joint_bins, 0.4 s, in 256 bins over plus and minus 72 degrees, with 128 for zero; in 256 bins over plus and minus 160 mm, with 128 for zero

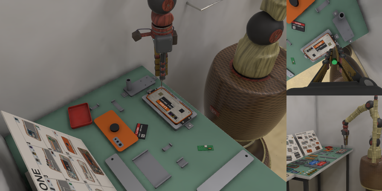R joints 9 -10 28 109 0 54 -165, 450 -66 953, -1 0 -100, -41 -91 1, 10. Torso joints 94. Base. Camera 843 512 1567, -33 -61 -72, -86 51 -4

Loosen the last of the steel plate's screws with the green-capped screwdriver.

128 128 128 128 128 127 149 0 128 128 128 128
